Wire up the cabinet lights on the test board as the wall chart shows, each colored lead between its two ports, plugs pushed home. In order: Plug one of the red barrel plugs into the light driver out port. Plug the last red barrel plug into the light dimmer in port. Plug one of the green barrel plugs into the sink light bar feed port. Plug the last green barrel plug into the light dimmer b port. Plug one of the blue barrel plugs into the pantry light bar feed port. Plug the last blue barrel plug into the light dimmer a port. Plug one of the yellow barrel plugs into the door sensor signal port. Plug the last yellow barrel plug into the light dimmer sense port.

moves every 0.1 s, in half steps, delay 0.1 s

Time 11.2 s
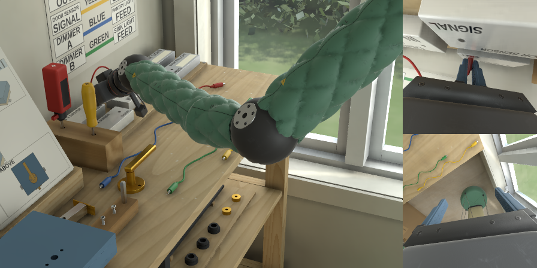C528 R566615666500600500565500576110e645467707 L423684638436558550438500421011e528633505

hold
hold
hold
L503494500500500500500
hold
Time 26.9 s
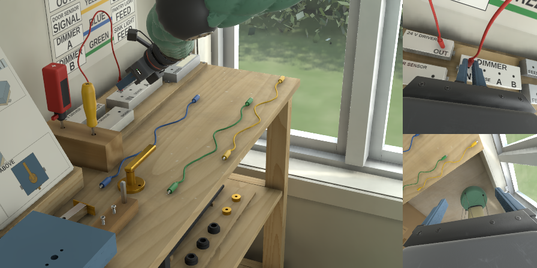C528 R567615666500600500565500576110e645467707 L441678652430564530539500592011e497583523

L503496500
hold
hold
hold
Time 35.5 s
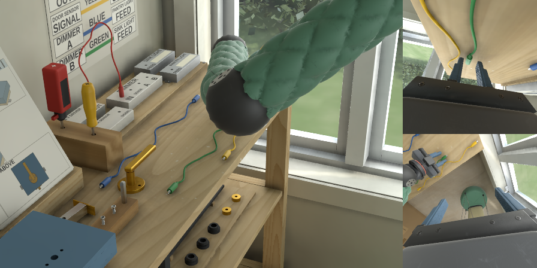C528 R567614666500600500565500576110e645467707 L525694661523582553408500540029e517621508

L503504500
L503502500
L503502500
hold
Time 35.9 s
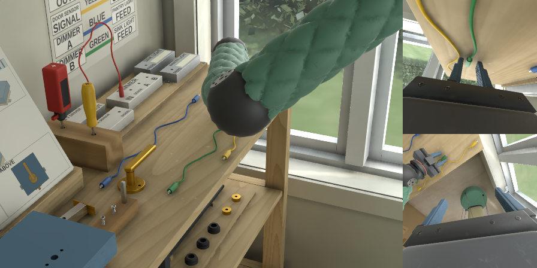C528 R567614666500600500565500576110e645467707 L525695661523582553408500540029e517621508

hold
L503502500499498502470
hold
L503500500500500500500
hold
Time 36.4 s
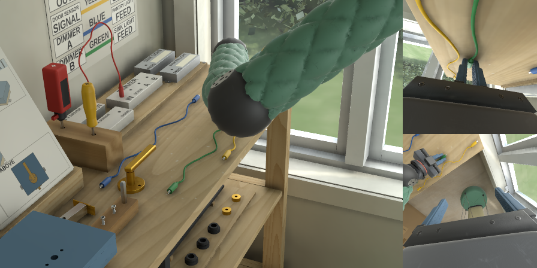C528 R567614666500600500565500576110e645468707 L525695661522582553408500539012e518622508

L502484501498502503500e491490518
L502462501493504509500
L495434506488510519500
L484418513480516525500
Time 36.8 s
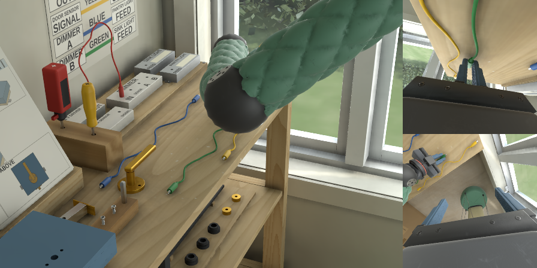C528 R567614666500600500565500576110e645468707 L525692661521584551409498541011e516619509

L466420527474522533500
L449444542471524536500
L431466552471524540500
L425482556469524539500
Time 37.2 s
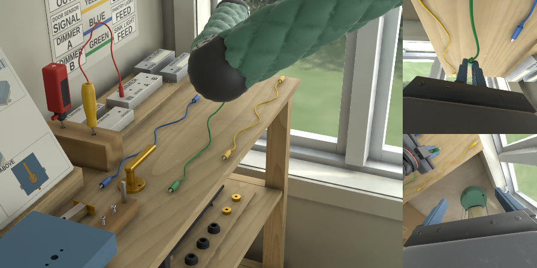C528 R567614666500600500565500576110e645467707 L518678666508593535417487554011e508608521

L420484559469526542500e493446632
L420486559469526542500
L420488556469524542500
L420488556469524542500
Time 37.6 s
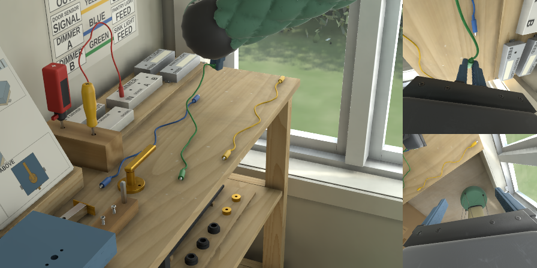C528 R567615666500600500565500576110e645467707 L501676677486598515433480571011e506598544

L420488556469524542500
L420488556471526540500
L421488558471526540500e546468626
L420490556471526543500e556472626
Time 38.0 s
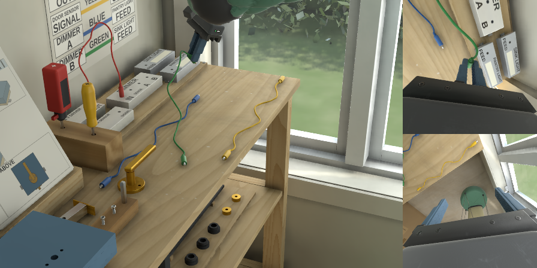C528 R567614666500600500565500576110e645467707 L484675689460592499452481586011e510590567

L420488556472526542500
L418490555472526542500
L423500546472524539500
L424516532474522536500
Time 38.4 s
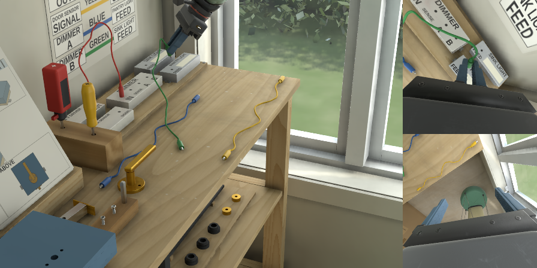C528 R567614667500600500565500576110e645467707 L467673701435576490473489596011e520584588

L436524516481518528500
L454526500487512520500
L475518493493508512500
L489508491
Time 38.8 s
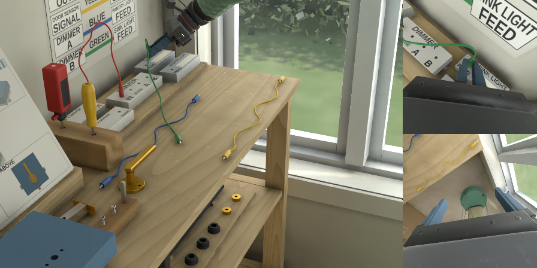C528 R567614667500600500565500576110e645467707 L454678706420560489486500599011e533589602

hold
hold
hold
hold
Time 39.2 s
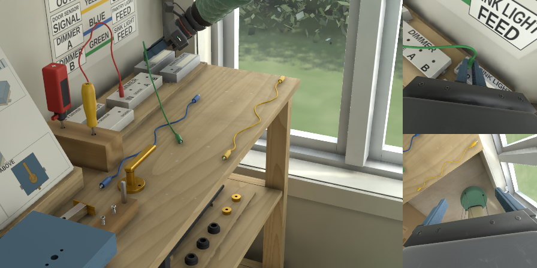C528 R567614667500600500565500576110e645467707 L452679706419557489488501599011e534590603

hold
L502498494
L502500494
L502502494
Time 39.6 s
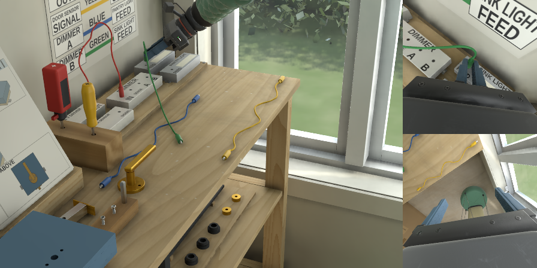C528 R567614667500600500565500576110e645467707 L452680706419557489488501599011e535590603

L502500494
L503504492
L503506492
L503506492
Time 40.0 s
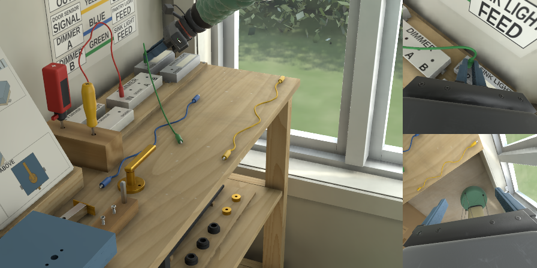C528 R567614667500600500565500576110e645467707 L452681706419557489488501599011e536591604

hold
hold
hold
L505504491
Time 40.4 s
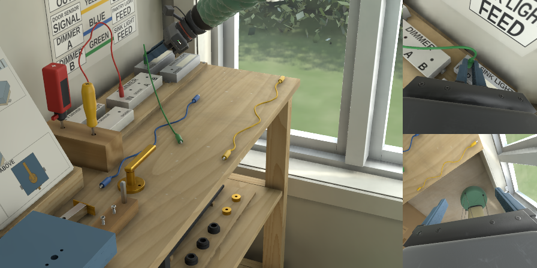C528 R567614667500600500565500576110e645467707 L452682706418557489488501599011e538592605

L505508491
L505510491
L506512492
hold
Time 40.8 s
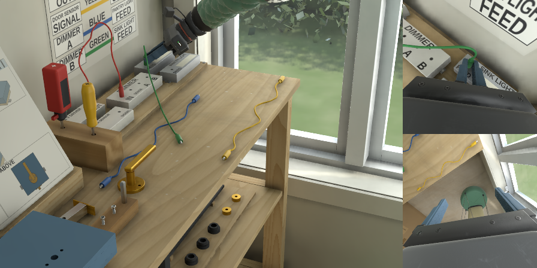C528 R567614667500600500565500576110e645467707 L452683706418557490488501599011e539593605

hold
L505504491
hold
hold
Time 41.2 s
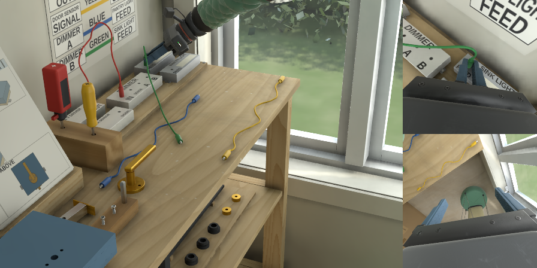C528 R567614667500600500565500576110e645467707 L452683706418557489487501599011e540593606

hold
L505498491
L503494492
L503492492
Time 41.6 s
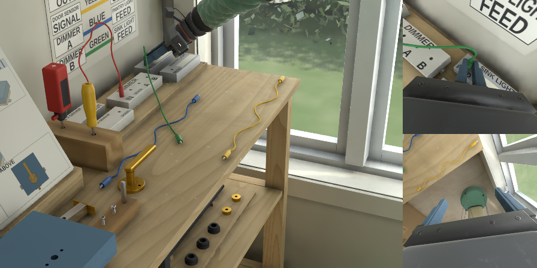C528 R567615667500600500565500576110e645467707 L452683706418557489488501599011e539593606

hold
hold
hold
hold
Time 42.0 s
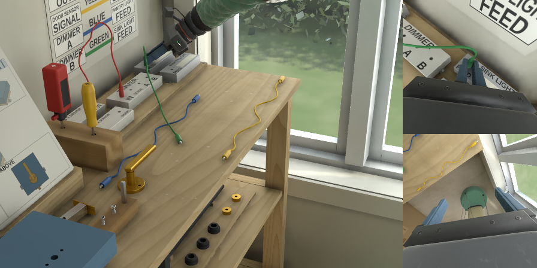C528 R567614667500600500565500576110e645467707 L452683706419558489488501599011e538593605

hold
hold
hold
hold
L505490494
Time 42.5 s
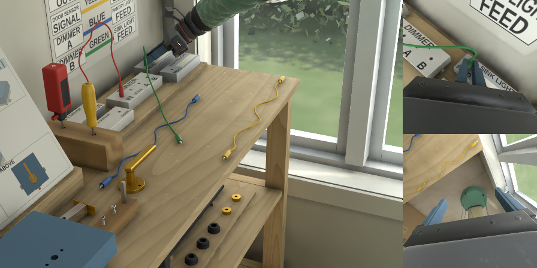C528 R567614667500600500565500576110e645467707 L452683706419558489488501599011e538593605

hold
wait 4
L506490492
hold
hold
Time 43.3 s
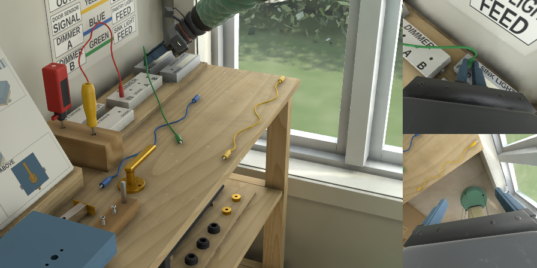C528 R567614667500600500565500576110e645467707 L452683706419558490488501599011e538592604

hold
L506490492500500500518
hold
hold
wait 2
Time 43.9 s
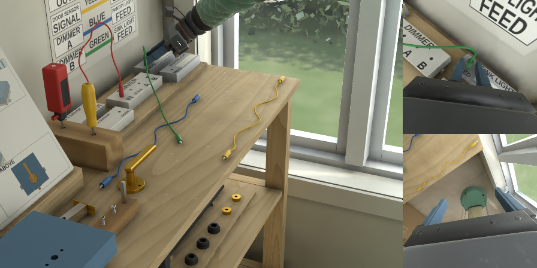C528 R567614667500600500565500576110e645467707 L452682706419558490488501599029e537592604

hold
L509492495
L528476497501496498500
L549462493504488498500
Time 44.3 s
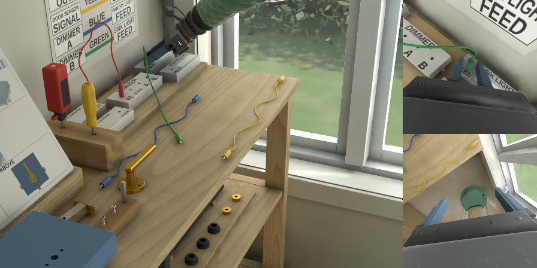C528 R567614667500600500565500576110e645467707 L453682706419558489488501599029e537592604

L567452474507476498500
L569460442509464495500
L553474407512452491500
L530494384512446491500e471512456
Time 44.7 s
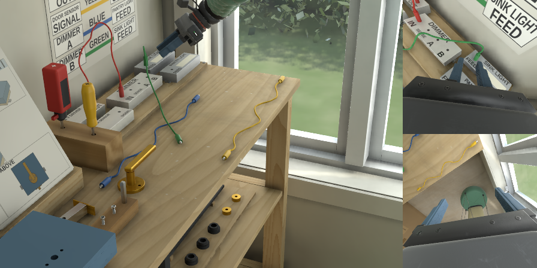C528 R567614667500600500565500576110e645467707 L464675701422560480473497596029e528588597

L520502371512444491500
L519502372512444491500
L521504374513444490500
L521506374513444490500
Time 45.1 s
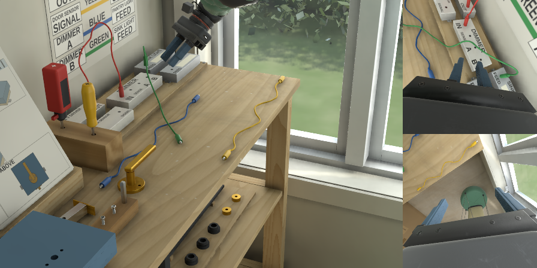C528 R567614667500600500565500576110e645467707 L470674677437567460439491579029e517589581

L519504372512444491500
L520504371512442491500e477528416
L521504374512444491500
L519504370513444490500e476518405
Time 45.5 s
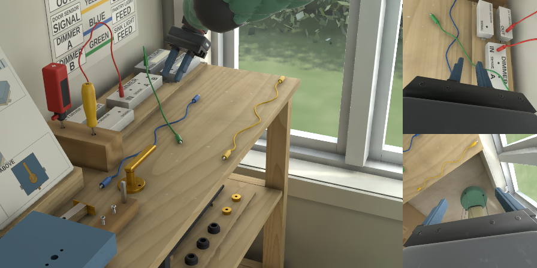C528 R567614666500600500565500576110e645467707 L474675652460575447414489549029e510595561

L521506374513444490500e468488406
L518504374513442490500e463468407
L519508382512444491500e472474409
L519516395512446491500e488498412
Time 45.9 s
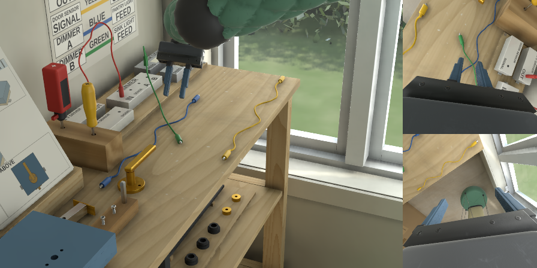C528 R567614666500600500565500576110e645467707 L478676626487582444401492511029e502592537

L517526417510450490500e502520430
L512534443509458492500e509528456
L508536471508470493500
L504528488505480497500
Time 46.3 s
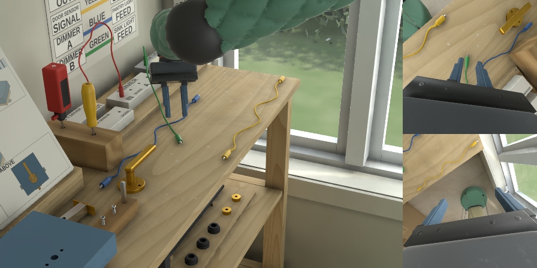C528 R567614666500600500565500576110e645467707 L480682609510586450403498477029e501593519

L505514497
L503502500
hold
hold
